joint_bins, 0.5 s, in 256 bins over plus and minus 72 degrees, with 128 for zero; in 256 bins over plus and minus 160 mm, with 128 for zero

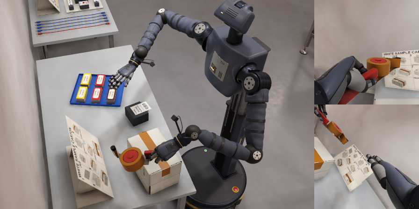R joints 54 78 -72 119 39 -22 42, 537 -269 340, 37 18 -91, 82 40 41, 29, tips 56 104 74, 27 143 97, 4 154 102, -17 145 98, -40 122 86. L joints 22 38 -23 114 14 -59 63, 611 220 345, 45 -34 -83, -88 -33 -35, 13, tips 29 -27 124, 16 -55 125, 5 -54 122, -8 -35 102, -27 -23 53. Torso joints 869. Base. Camera 1052 1057 1648, -34 -62 -71, -89 46 2

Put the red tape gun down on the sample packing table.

128 128 128 128 128 127 128 78 128 128 128 128 128 128 128 128 128 128 128 128 128 128 128 106 93 122 132 62 125 160 1 128 128 128 128 128 128 128 128 128 128 128 128 128 128 128 128 128 128 128
